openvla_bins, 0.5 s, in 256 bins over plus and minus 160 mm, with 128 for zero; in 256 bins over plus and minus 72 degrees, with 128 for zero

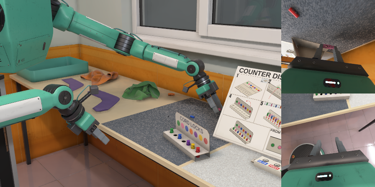R -130 140 1053, 52 63 58, 59 23 -77, 49. L 341 67 1440, 48 87 -6, 58 -27 77, 36. Camera 552, -2 -96 -29

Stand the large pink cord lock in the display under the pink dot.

128 128 128 128 128 128 115 29 126 126 133 176 146 73
